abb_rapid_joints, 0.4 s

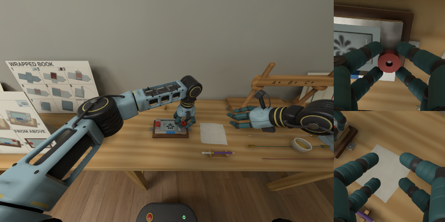R joints 93 103 -89 137 -92 48 -84, 442 -288 981, 62 35 -71, 50 -87 1, 24, tips 19 -20 131, 19 20 131, -19 20 131, -19 -20 131. L joints 85 -6 -87 61 83 -91 161, 488 -87 878, 0 1 -100, 8 -100 -1, 16, tips 19 16 131, 19 -16 131, -19 -16 131, -19 16 131. Torso joints 635. Base. Head 0 46. Camera 134 -2 1336, 69 0 -72, 0 -100 0
T_ROB_R: MoveAbsJ [92.9,103.0,-89.3,137.0,-92.5,48.0,-84.3], vmax, fine, tool0;
T_ROB_R: g_MoveTo 23.8;
T_ROB_R: Set_thumb [18.7,-20.1,131.3];
T_ROB_R: Set_index [18.6,19.9,130.9];
T_ROB_R: Set_middle [-18.6,20.2,131.2];
T_ROB_R: Set_ring [-18.6,-19.9,131.2];
T_ROB_L: MoveAbsJ [84.6,-5.6,-86.8,61.4,83.1,-90.9,161.4], vmax, fine, tool0;
T_ROB_L: g_MoveTo 16.4;
T_ROB_L: Set_thumb [18.6,16.4,131.2];
T_ROB_L: Set_index [18.6,-16.2,131.2];
T_ROB_L: Set_middle [-18.6,-16.1,131.0];
T_ROB_L: Set_ring [-18.6,16.0,131.2];
Set_torso [635.0];
Set_base [0.0,0.0,0.0];
Set_head [0.1,45.9];

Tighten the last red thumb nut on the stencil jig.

T_ROB_R: Set_thumb [18.7,-19.9,131.3];
T_ROB_R: Set_index [18.6,20.0,131.0];
T_ROB_R: Set_middle [-18.6,20.4,131.2];
T_ROB_R: Set_ring [-18.6,-20.5,131.0];
T_ROB_L: MoveAbsJ [84.6,-5.5,-86.8,61.4,83.1,-90.9,159.9], vmax, fine, tool0;
T_ROB_L: g_MoveTo 10.6;
T_ROB_L: Set_thumb [18.5,11.4,131.2];
T_ROB_L: Set_index [18.6,-11.2,131.2];
T_ROB_L: Set_middle [-18.6,-11.1,131.0];
T_ROB_L: Set_ring [-18.6,11.0,131.2];
Set_base [-0.1,0.1,0.0];
